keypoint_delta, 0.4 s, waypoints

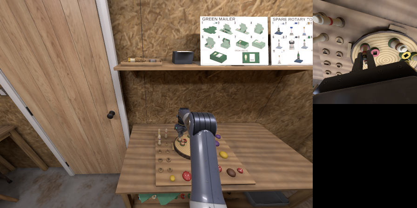R 197 644 620, 0 100 -1, 85 0 52, 14. Base. Camera 760, 0 49 87, 100 0 0

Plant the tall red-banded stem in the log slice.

R499499500492499492510499504 B500500500
